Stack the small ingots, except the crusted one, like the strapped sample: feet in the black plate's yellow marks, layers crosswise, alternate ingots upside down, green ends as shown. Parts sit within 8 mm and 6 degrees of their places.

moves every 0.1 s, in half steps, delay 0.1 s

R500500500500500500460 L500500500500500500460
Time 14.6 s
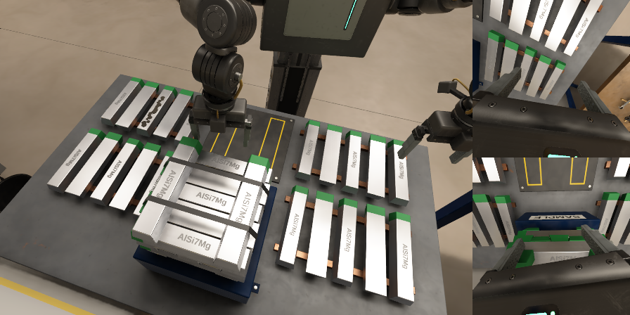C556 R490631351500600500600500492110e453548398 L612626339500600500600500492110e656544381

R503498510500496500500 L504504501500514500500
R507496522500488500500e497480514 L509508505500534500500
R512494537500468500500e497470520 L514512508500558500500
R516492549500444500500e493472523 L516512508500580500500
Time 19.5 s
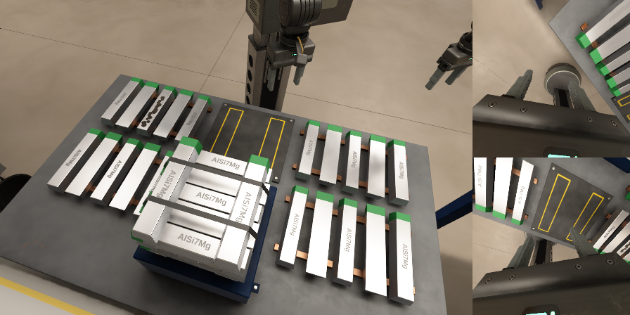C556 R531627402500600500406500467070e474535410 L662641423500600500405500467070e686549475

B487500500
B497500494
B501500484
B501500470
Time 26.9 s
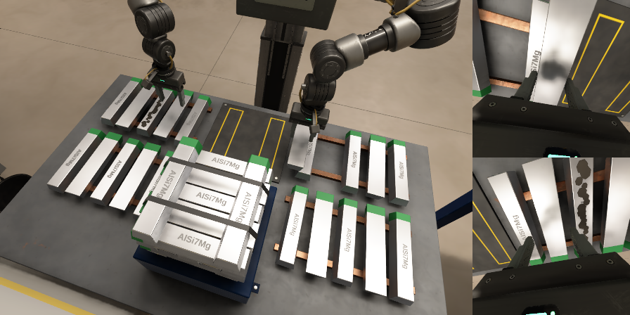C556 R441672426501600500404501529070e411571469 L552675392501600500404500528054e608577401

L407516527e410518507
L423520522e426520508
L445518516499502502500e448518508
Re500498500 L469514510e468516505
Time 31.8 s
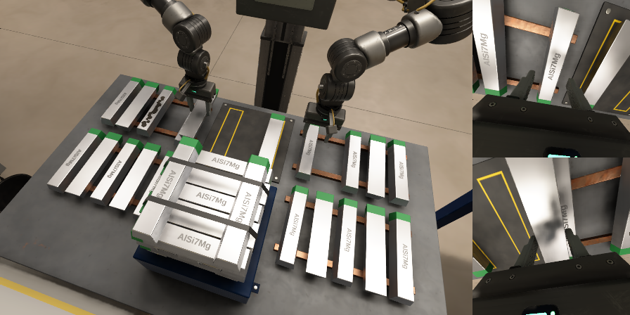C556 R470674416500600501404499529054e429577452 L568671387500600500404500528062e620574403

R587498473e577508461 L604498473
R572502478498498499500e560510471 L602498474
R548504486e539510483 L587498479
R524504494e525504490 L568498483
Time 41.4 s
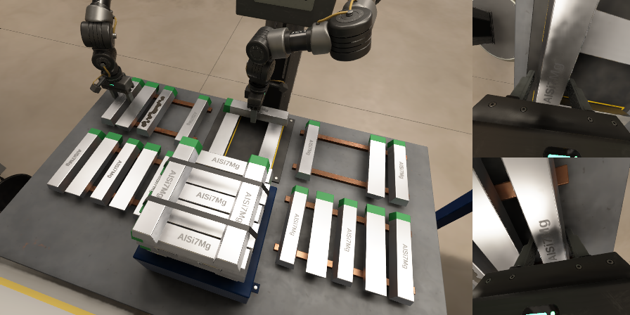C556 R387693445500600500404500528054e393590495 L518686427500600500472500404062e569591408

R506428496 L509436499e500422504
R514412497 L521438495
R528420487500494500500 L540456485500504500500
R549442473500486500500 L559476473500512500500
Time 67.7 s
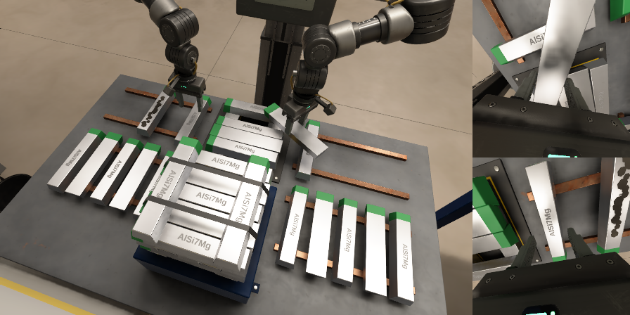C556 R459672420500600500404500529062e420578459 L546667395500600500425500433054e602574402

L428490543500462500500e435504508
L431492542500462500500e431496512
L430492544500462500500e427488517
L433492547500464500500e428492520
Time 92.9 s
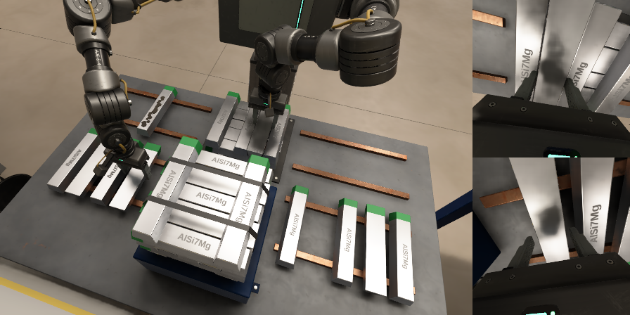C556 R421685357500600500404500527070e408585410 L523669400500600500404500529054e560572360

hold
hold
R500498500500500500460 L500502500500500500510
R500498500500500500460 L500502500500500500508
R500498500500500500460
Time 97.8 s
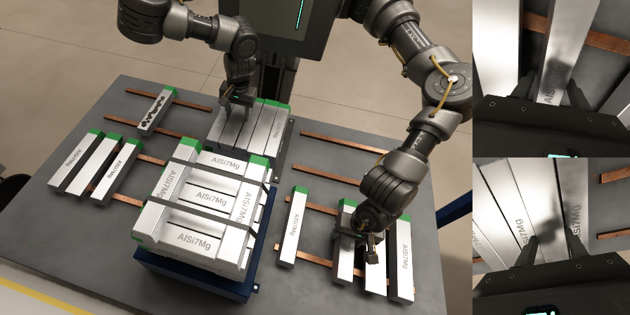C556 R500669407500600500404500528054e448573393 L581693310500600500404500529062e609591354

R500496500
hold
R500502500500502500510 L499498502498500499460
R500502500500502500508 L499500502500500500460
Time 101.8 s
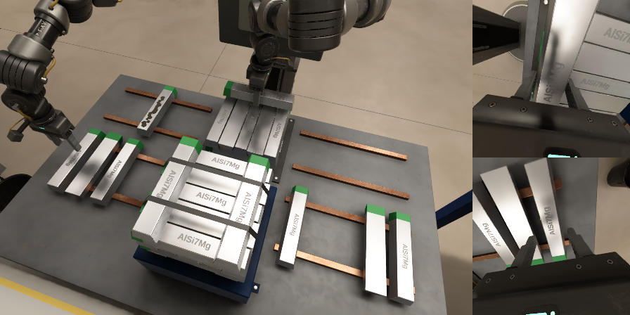C556 R366672374501600500404501528062e392581426 L518665426501600500472500404054e535566376

hold
hold
L500494500
hold
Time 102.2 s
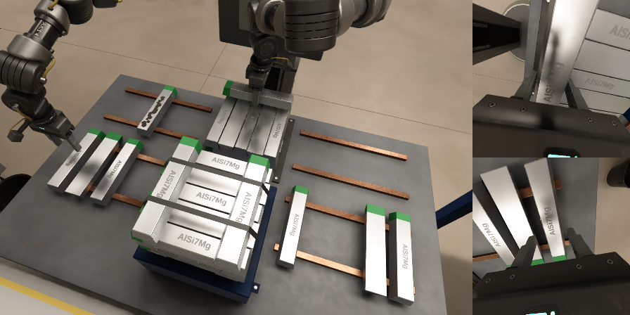C556 R366672374501600500404500528062e392582426 L518665427501600500471500404054e534567376

R502508501 L500496500
R500520500 L500498500
R500540500 L500502500
R501556498e502546494 L502506501
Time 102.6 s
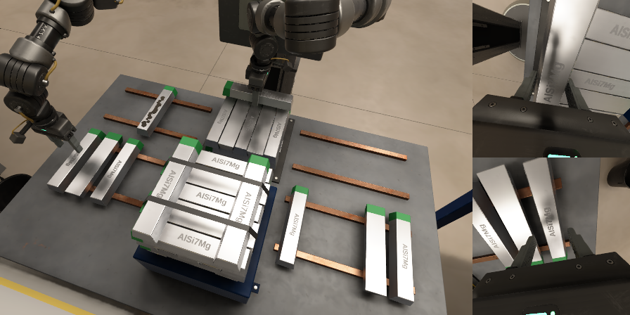C556 R366675374501600500404500528062e392583426 L518666427501600500471500404054e534568376

R502568501e505554491 L502508501e499508497
R500568500497498501500e507552494 L500506500e497506501
R500552500 L500502500e496502499
R501540503500500500500 Le500504500
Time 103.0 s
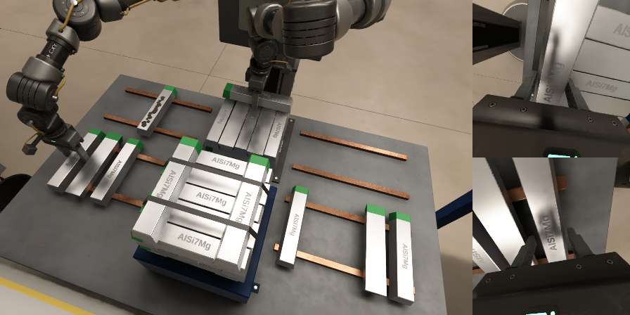C556 R366688374500600500404500527062e394593424 L518668426501600500471500404054e534570376

R500520500 L502496501e503498499
R502510501 L500496500e499496502
R500504500 L500496500e500496500
Le499496502
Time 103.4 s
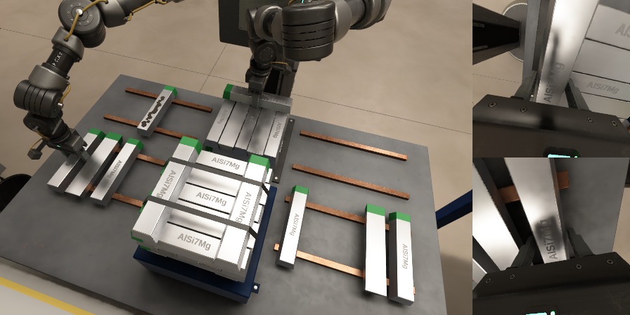C556 R366693374501600500404501528062e395598423 L518669426501600500471500404054e533571376

L502496501
hold
R502498501500500500460 L502502501502500501510
R502498501500500500460 L502502501500500500508
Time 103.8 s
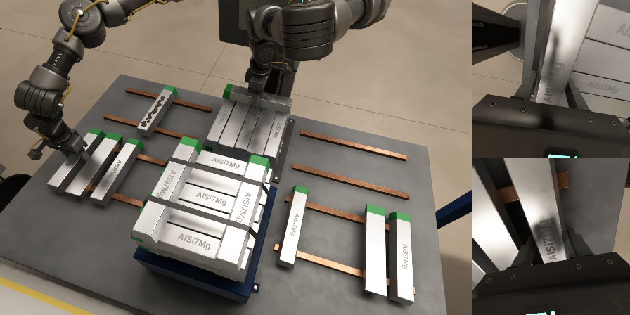C556 R366693374501600500404501527062e395598423 L518669427500600500471500404054e533571376

R500498500500500500460
R500500500500500500460
R500500500500500500490
R500500500500500500490
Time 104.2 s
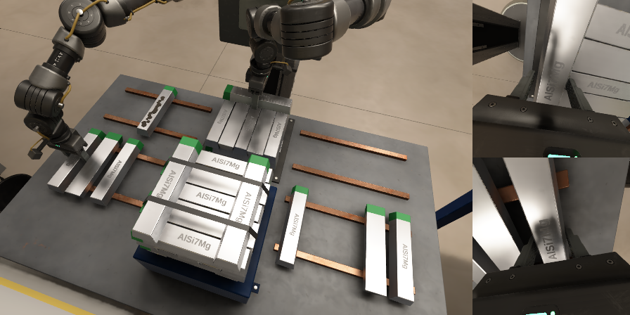C556 R366693374500600500404500528054e395598423 L518669427500600499471499404061e533571376

R500496500500500500490 L501496498
R500488500 L501486498
R500474500 L501466498e513462500
R501450498 L503446499e522442500
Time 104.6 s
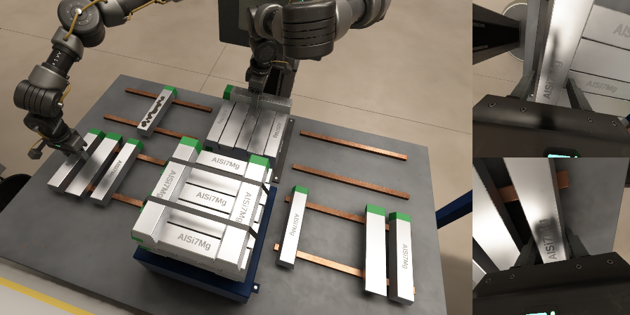C556 R366693374501600500404501528054e395597423 L518667426501600500471500404062e534570376

R504426500 L510444491e533444493
R509402504499498502500 L520456475
R519400505499494502500 L529476451500506500500
R537412505500486500500 L539490425502514501500
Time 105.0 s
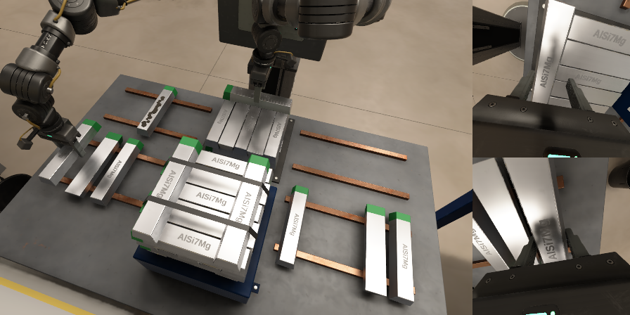C556 R366678374500600500404500526054e392589426 L520657422500600500471500404062e540560374

R560438512501478498500 L550500408502524501500
R584454517500472500500 L560504399500532500500
R600466523500468500500 L563504400498536499500
R610472526500464500500 L566506403497536501500
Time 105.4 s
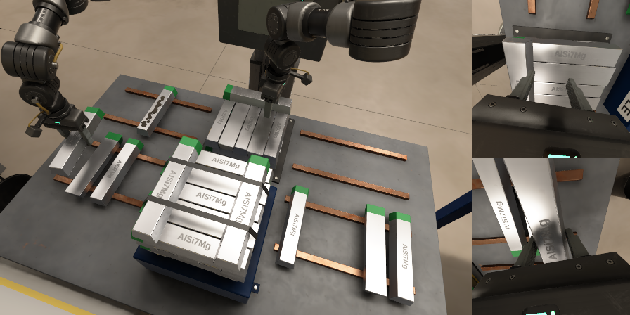C556 R379668377500600500401500510054e388579433 L530657403500600501454501411062e562561362

R612476527499462497500 L568508404499536502500e630512474
R612478525501464498500 L570508407500536500500e626512483
R611478523501464498500 L573510408498538499500e621514492
R610480525500464500500e515478484 L576512411498538499500e613520500
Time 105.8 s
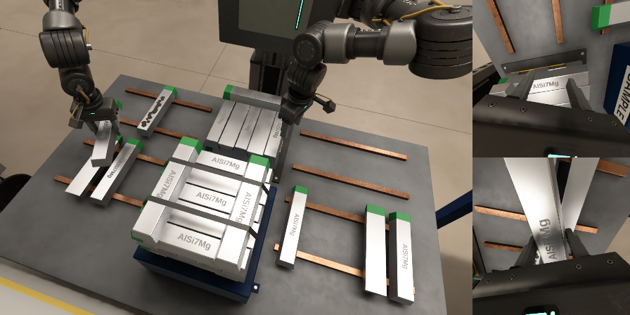C556 R402664382500600500401500484054e386575437 L544659383500600501433501426062e589564356

R613478523500462500500e523464474 L579512410498536499500e612516508
R613478523501462498500e530462466 L579512415499536502500e603518515
R613480523501464498500e534470461 L579512415499536502500e594514518
R614482520501464498500e541476454 L579512415498538499500
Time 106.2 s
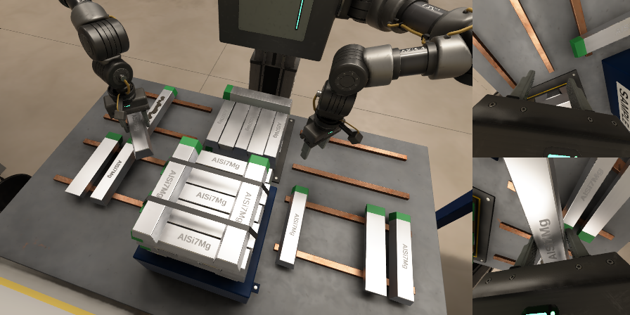C556 R424661387500600500409500458054e390569433 L560662365500600501416500446062e613568358

R615484513501464498500e548482446 L578512412498538499500
R614484509500462500500e557484438 L578512412498538499500
R614486504500464500500e565484437 L578512412497536501500
R618486500501462498500e577488433 L578514412497536501500
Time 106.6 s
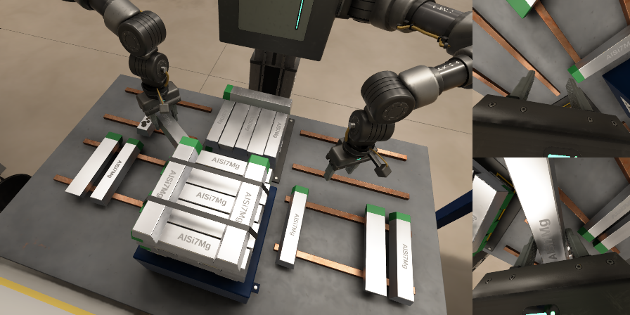C556 R447659389500600500423499436054e399566422 L576664346500600501404500470062e628570362

R615488494501464498500e582490435 L578514412498536499500
R611490489500464500500e588490437 L576512411498538499500
R611494484500464500500e595492440 L574512411498538499500
R610494482500464500500e597494447 L574512412498536499500
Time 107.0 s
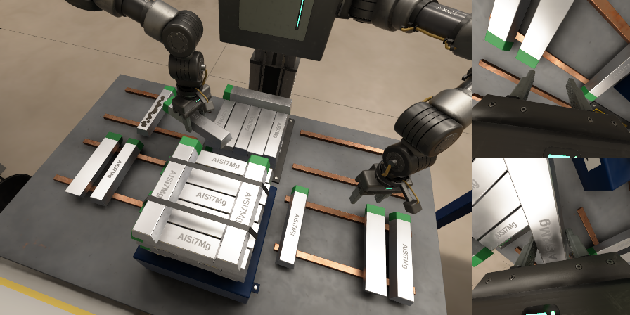C556 R470658387499600500442500418054e416564408 L592667328500600501400500496062e634572364

R610492480499464497500e599494454 L576512413498536499500e484522492
R608492479499464497500e598494462 L576510413498538499500e478528485
R599494482498470499500e591496468 L567510418498532499500e468534484
R585496485500480500500e582502475 L559510428498522499500
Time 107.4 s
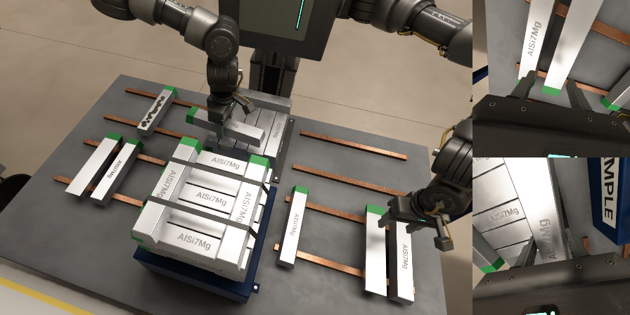C556 R493658383500600500465500406054e437563398 L608670310500600501402500522062e632576362

R560500488500490500500e557504485 L541508447500512500500
R536504494e533506491 L524502464498506499500
R515504499499500497500e514504497 L512498481
R504498501e504500500
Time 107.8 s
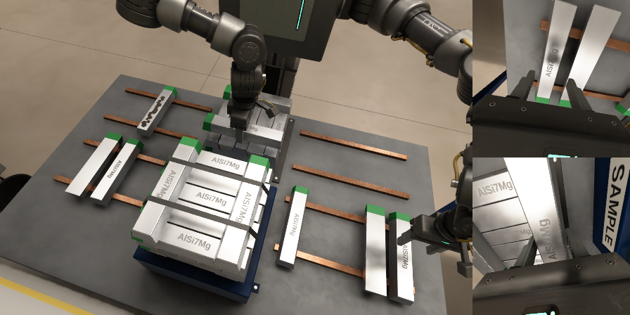C556 R505659381500600500472500404054e450565394 L617672300500600501404500530062e624581359

Re497498501
L497500501
hold
hold
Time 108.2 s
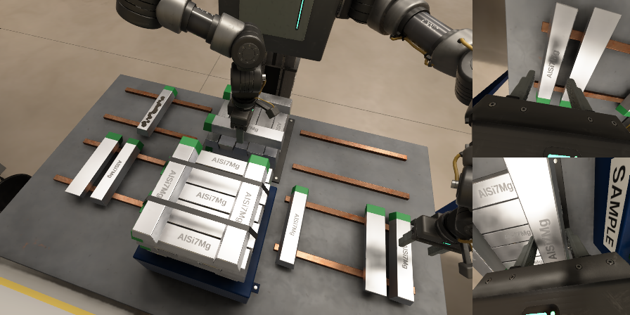C556 R505660381500600500472500404054e450565394 L617672299500600500404500530062e623582358

hold
hold
R499494504 L497496501
hold
R499494502 L499498502
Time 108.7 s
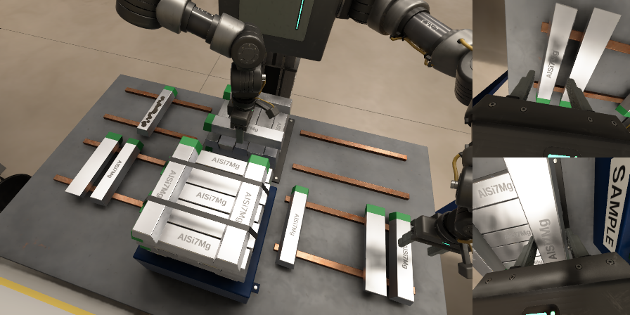C556 R505660381500600500472500404054e450565394 L617672299500600500404500530062e623582358

hold
hold
R500496500 L501508503
R498502499 L501520503
R498514499 L502540501e494540498
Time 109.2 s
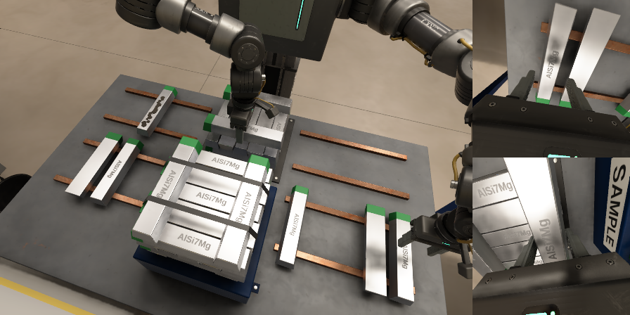C556 R504660381500600500472500404054e450565394 L617672299500600500404500530062e623582358

R498522499 L502556501
R498526499 L501568503
R500524500 L500568500
R499518502 L499556502
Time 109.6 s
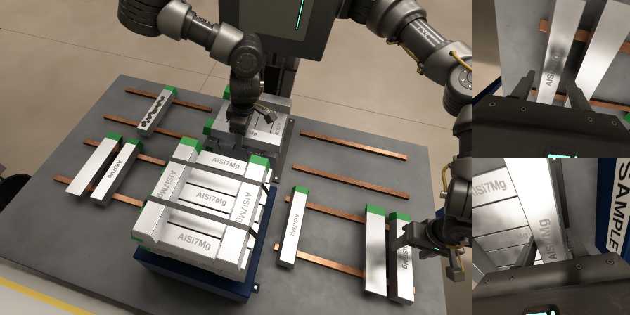C556 R504665380500600500472500404054e450569393 L617683299500600500404500530062e621591357

R500508504 L501538503
R501502503 L501522503
R501498503 L501510503
L500502500
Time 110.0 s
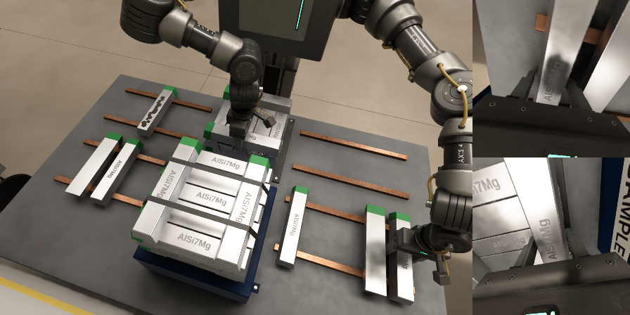C556 R504669380500600500472500404054e451572392 L617692299500600500404500530062e619597357

R499496502500500500500
hold
hold
hold
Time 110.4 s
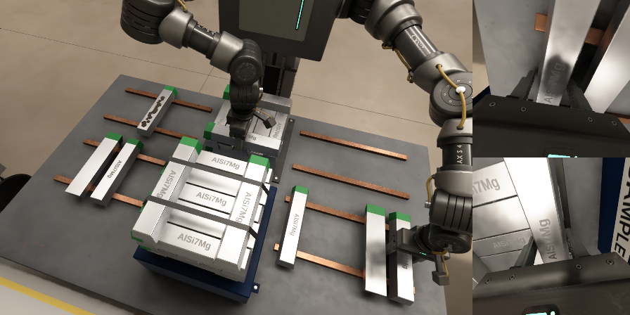C556 R504669380500600500472500404054e451572392 L617693299500600500404500530062e619598357

R499500502500500500516 L499498502500500500460
L499498502500500500460
L499498502500500500460
L500500500500500500460
R500500500 L500500500500500500490
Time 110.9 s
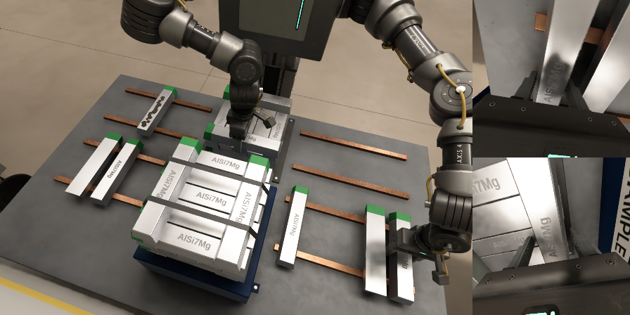C556 R504669380500600501472501404070e451573392 L617693299500600500404500530054e619598357

L500500500500500500490
R500496500 L500496500500500500490
R500486500 L500488500
R500468500 L500470500
R499450502 L500446500
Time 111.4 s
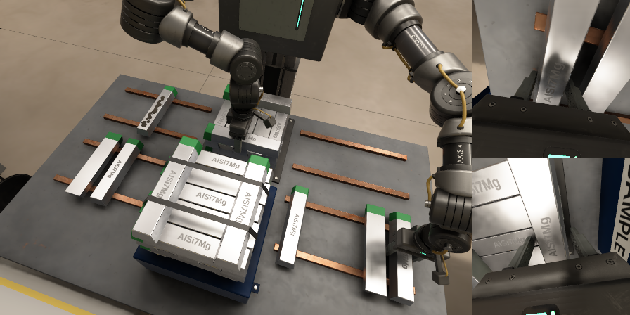C556 R504668380500600501472501404070e450572392 L617693299500600500404500530054e619598357

R486444508e491452514 L497422503
R470454512 L493400508500498500500
R449470515500506500500 L482398519500492500500
R427488517500516500500 L467414530500484500500
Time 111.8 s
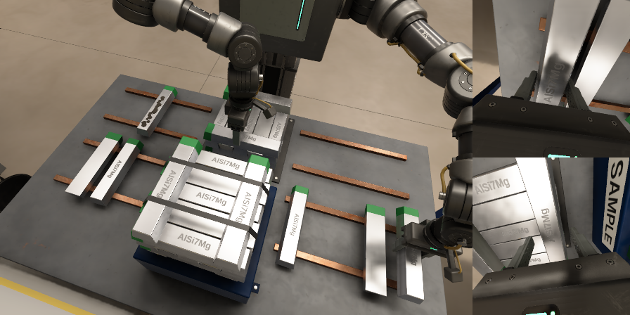C556 R502658381500600500472500404070e447563395 L617680300500600500404500529054e622588358

R412496518500528500500 L450440547500478500500
R405500520500534500500 L433458564500472500500
R402500521500538500500 L422470577500466500500e535470520
R404500523500538500500 L418476582499466502500e520470514
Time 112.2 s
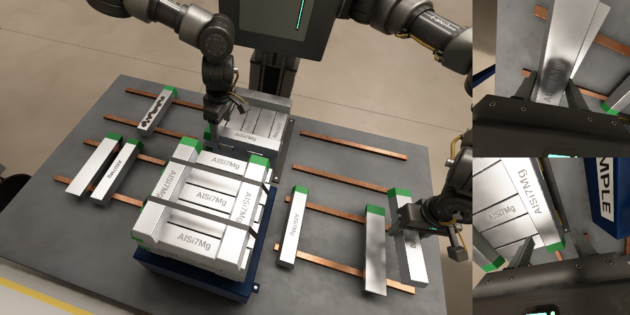C556 R485657384500600500455500411070e431563400 L608668308501600500401501514054e631580362

R402500521500538500500 L416478586502466501500e504472506
R404502517499538502500 L416480586502466501500e494480500
R404504511499538502500 L415480583502464501500e486476497
R404506506500538500500 L417482584502464501500e472468494
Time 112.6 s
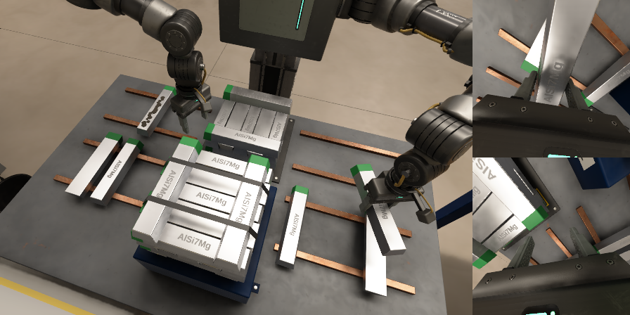C556 R465657387500600500433500426070e414563410 L591664325501600500401501488054e634575364

R402508499500540500500 L417480584502466501500e467476490
R403510496500540500500 L417480584500466500500e460484487
R403512491500538500500 L412480585500464500500e446476484
R407514486500538500500 L415482583502466501500e431466485
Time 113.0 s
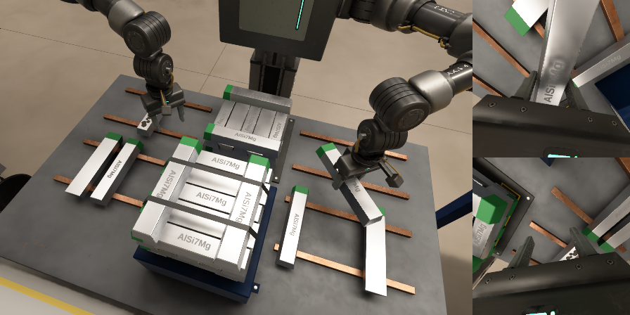C556 R445659387500600500414500448070e400566421 L574661342500600499408500462054e627571362

R405516479499538502500 L415482583502466501500e429470484
R407518474499538502500 L417484584502466501500e420482485
R411518471499538502500 L414486585502464501500e414488485
R411518471499538502500 L414488585502464501500e402488489
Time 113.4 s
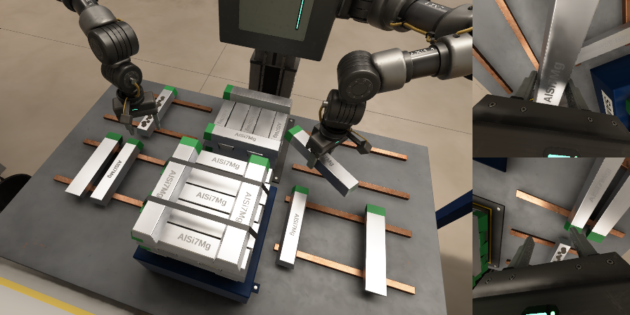C556 R426662383500600500404500473070e393570429 L557659359501600499421500439054e613566358

R411518469499538502500 L414490587502464501500e396488493
R409520468500540500500 L414490585502466501500e391488500
R409520468498540499500 L414492585502466501500e385494506
R410520466497538501500 L412492585500466500500e381496510
